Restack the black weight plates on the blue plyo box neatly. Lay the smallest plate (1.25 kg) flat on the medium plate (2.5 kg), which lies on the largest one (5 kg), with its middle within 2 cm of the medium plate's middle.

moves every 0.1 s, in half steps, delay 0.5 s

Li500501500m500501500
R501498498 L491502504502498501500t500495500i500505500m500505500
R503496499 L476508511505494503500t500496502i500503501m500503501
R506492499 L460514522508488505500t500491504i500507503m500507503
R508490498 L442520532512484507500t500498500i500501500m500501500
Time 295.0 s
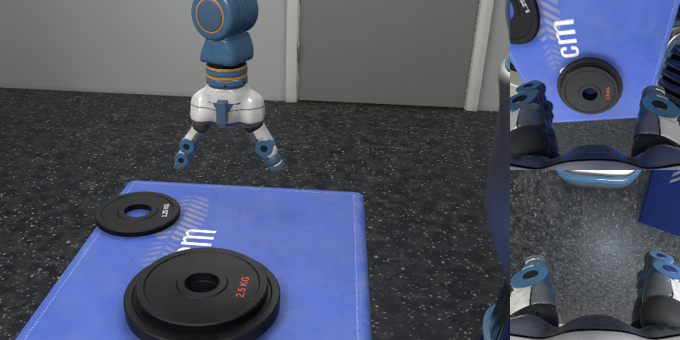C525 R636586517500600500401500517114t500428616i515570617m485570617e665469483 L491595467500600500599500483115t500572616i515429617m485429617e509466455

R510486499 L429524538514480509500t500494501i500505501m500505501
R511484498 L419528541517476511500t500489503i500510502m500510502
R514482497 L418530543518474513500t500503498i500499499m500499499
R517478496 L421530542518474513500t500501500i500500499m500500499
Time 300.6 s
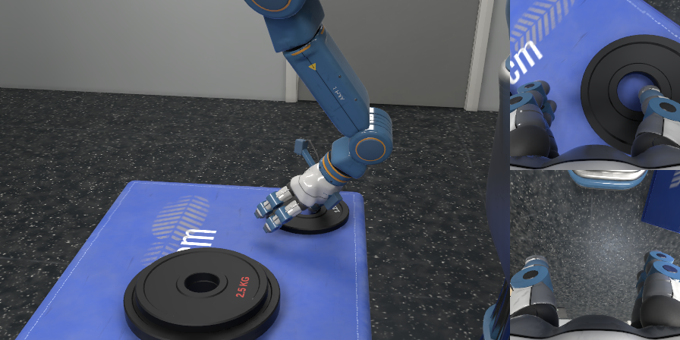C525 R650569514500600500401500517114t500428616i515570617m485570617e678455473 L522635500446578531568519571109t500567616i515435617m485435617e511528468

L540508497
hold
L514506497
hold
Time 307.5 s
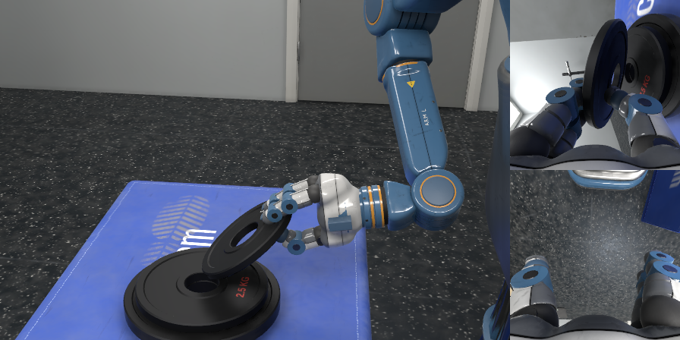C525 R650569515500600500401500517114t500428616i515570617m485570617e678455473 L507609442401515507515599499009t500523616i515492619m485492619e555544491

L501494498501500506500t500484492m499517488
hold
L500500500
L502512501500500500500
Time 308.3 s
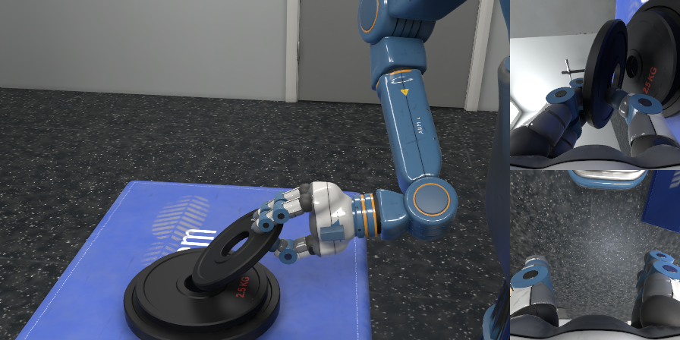C525 R650569515500600500401500517114t500428616i515570617m485570617e678455473 L506610440401515506515599499009t500523616i515492619m485492619e554546490

L513534499499500483500t500482491i500511492m500513491
L513532499499500483500
L512528500501500484500i500508495m500510493
L513526499500500486500
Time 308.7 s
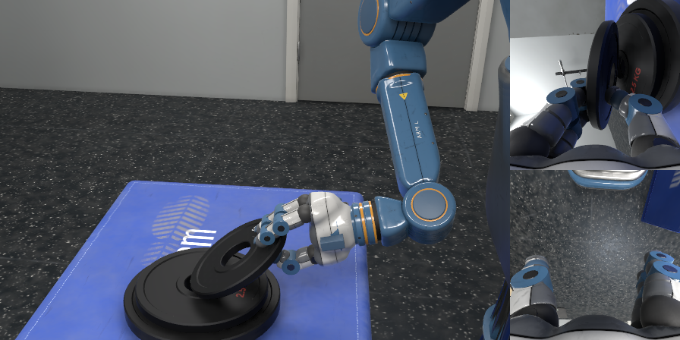C525 R650569515500600500401500517114t500428616i515570617m485570617e678455473 L507616440403524506524597499007t500524617i515494618m484495617e554547489

L513524499499500487500t500479488i500506496m500508494
L510522499500500488500
L507522500500500486500t500488495i500502499m500503498
L506520499t500499500i500500501m500500501
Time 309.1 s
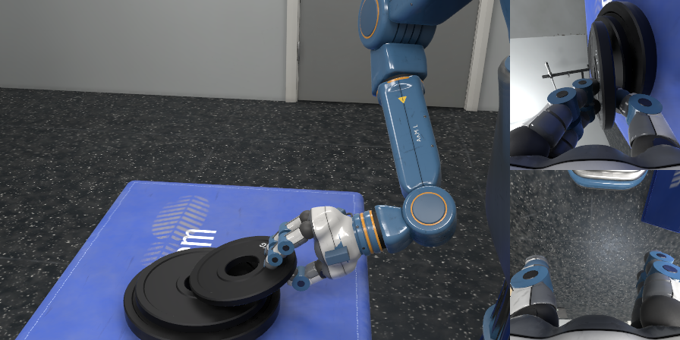C525 R650569515500600500401500517114t500428616i515570617m485570617e678455473 L509624440407535506535594498006t500526618i515497616m485498615e554548489

L507516500t500501500i500497498m500496500
Lt500502500i500496499m500497498
L503512499501500491500t500504500i500498497m500496499
L503510499t500506501i500497499m500498498
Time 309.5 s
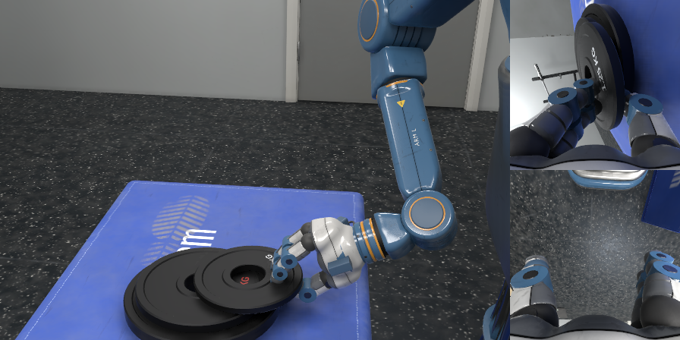C525 R650569515500600500401500517114t500428616i515570617m485570617e678455473 L511628440409542506542591497007t500528619i515498615m485498614e554548488

Lt500507500i500489501m500491500
Lt500506499i500487501m500488500
Li500485501m500484502
Li500492501m500489503
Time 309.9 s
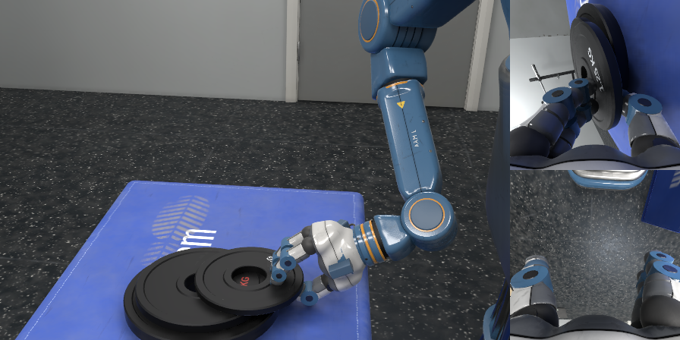C525 R650569515500600500401500517114t500428616i515570617m485570617e678455473 L511629440410543506543590497010t500525617i515492616m485493615e554549488

L508502498t500506501i500497501m500495503
L520502498
L533496497t500501501
L544492497499500497500t500496500
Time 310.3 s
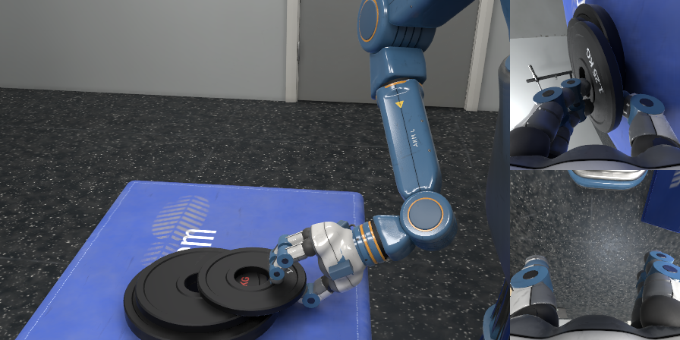C525 R650569515500600500401500517114t500428616i515570617m485570617e678455473 L511630440411545506545589497020t500525615i515482616m485483615e554549488

L542490498500500488500t500493500
L529486499499500478500
L512486500498500470500
L496486500497500467500
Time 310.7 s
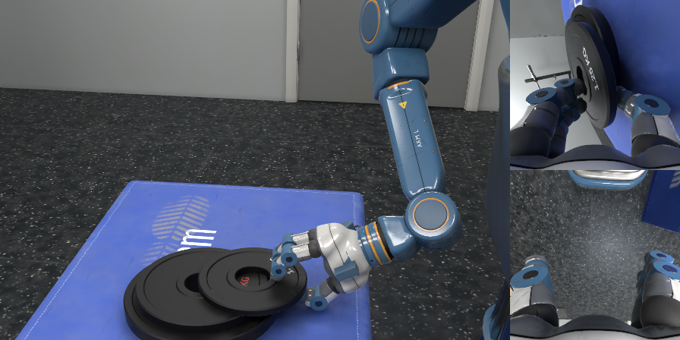C525 R650569515500600500401500517114t500428616i515570617m485570617e678455473 L515630439411545506545589497029t500530616i515478617m485478618e556549488

L486488500499500476500
L481492500500500488500
L474496500
L467496500
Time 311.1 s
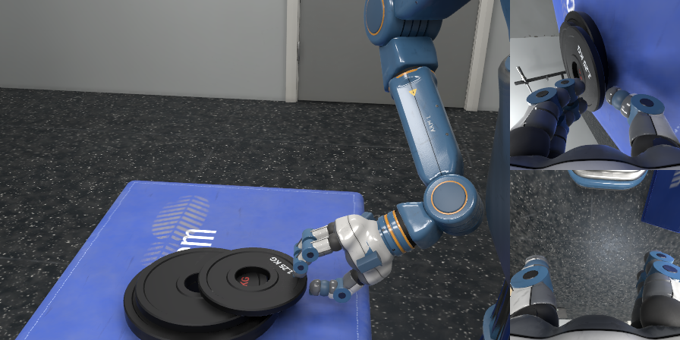C525 R650569515500600500401500517114t500428616i515570617m485570617e678455473 L522627439421561505560580496023t500524616i515479617m485478618e555543492

L457496504
L455494504t500498500
L456494503t500497499
L456494503t500496499
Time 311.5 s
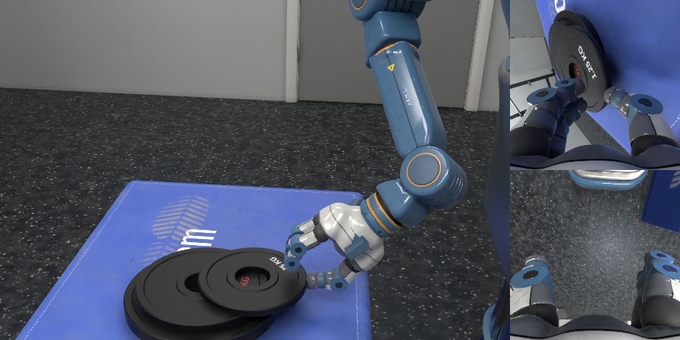C525 R650569515500600500401500517114t500428616i515570617m485570617e678455473 L518626439426567505567574496023t500524616i515479617m485478618e550537493

L456496503
L460498503t500495499
L465498504t500495498
L473498502
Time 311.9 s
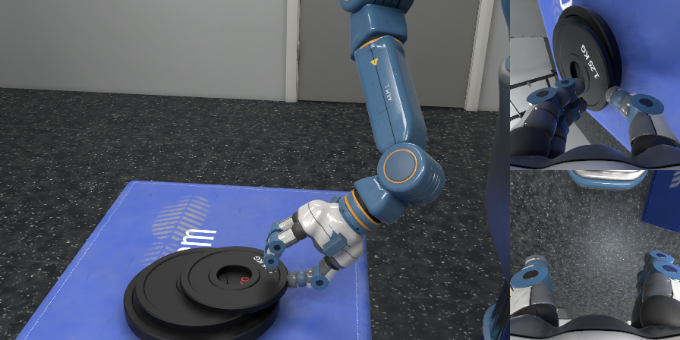C525 R650569515500600500401500517114t500428616i515570617m485570617e678455473 L510625440426568505567574496024t500526617i515479617m485478618e545535493

L481498500
hold
L494500501
L496500502
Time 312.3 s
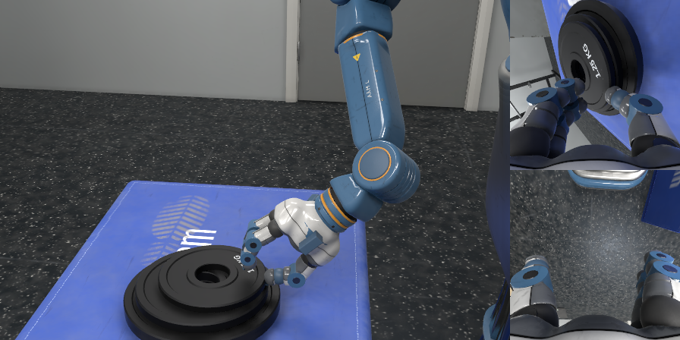C525 R650569515500600500401500517114t500428616i515570617m485570617e678455473 L503624440426568505567574496022t500524616i515479617m485478618e541532492

hold
L504494500t500504500i500494500m500495500
L521484501t500511500i500489500m500489500
L539468498t500515500i500486500m500487500
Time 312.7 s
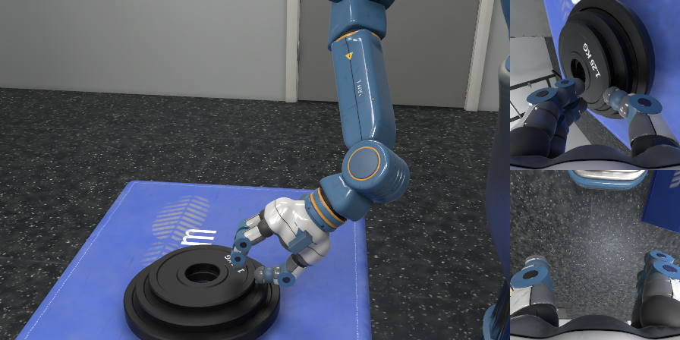C525 R650569515500600500401500517114t500428616i515570617m485570617e678455473 L501624440426568505567574496021t500522616i515479617m485478618e540532491

L549446498t500512500m500489500
L549434498
L542430498
L530438498
L520452498
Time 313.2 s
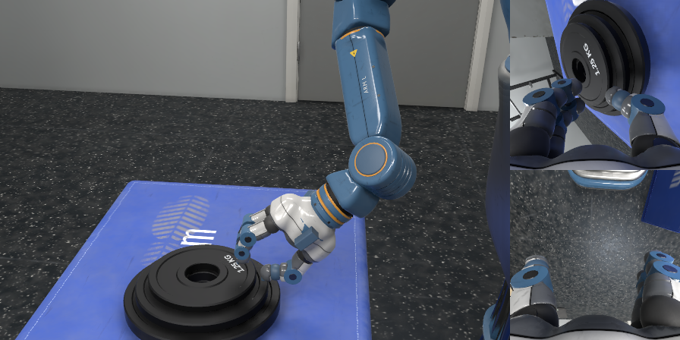C525 R650569515500600500401500517114t500428616i515570617m485570617e678455473 L505621440426567505567574496036t500530616i515471617m485471618e543530493

L513470499
L504486500
hold
hold
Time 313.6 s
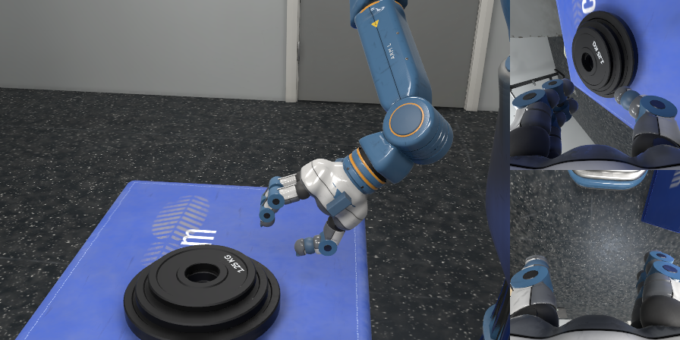C525 R650569515500600500401500517114t500428616i515570617m485570617e678455473 L514606440426567505567574496049t500537615i515465617m485465618e546522497

hold
hold
hold
hold
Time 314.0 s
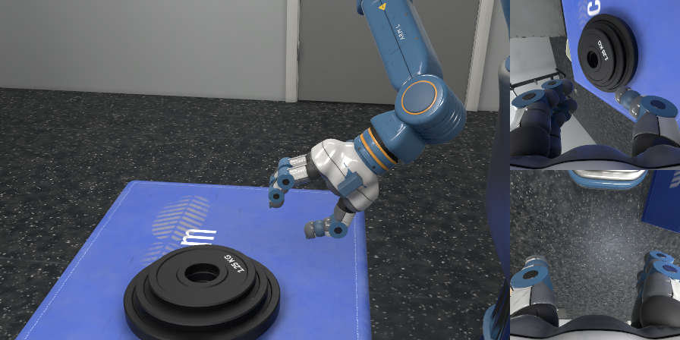C525 R650569515500600500401500517114t500428616i515570617m485570617e678455473 L516602440426567505567574496050t500537615i515464617m485464618e547519498

hold
hold
hold
hold
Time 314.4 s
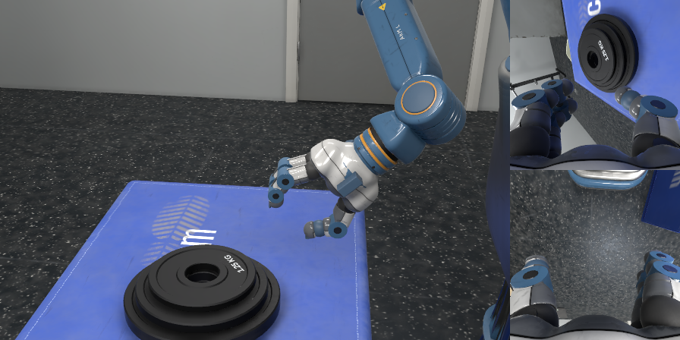C525 R650569515500600500401500517114t500428616i515570617m485570617e678455473 L516602440426567505567574496050t500537615i515464617m485464618e547520498

hold
hold
hold
hold
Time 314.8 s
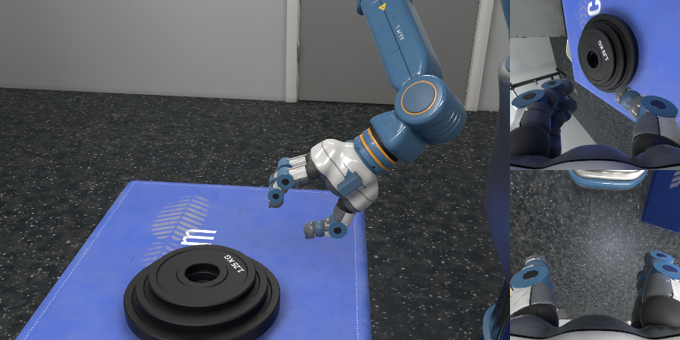C525 R650569515500600500401500517114t500428616i515570617m485570617e678455473 L516602440426567505567574496050t500537615i515464617m485464618e547520498

done
